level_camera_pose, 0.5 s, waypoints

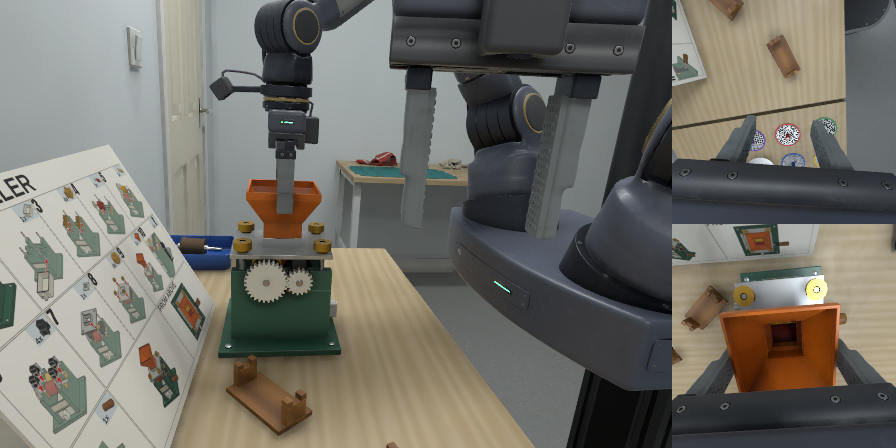R -68 134 616, 0 100 0, -14 0 99, 100. L 82 53 237, 0 100 0, 99 0 -12, 60. Base. Camera 345, 2 27 96, 100 -6 0
R483534404500600500486500599100 L521513309500600500599500488060 B500500500

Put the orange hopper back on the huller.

R483534404499600500486500599110 L520513309
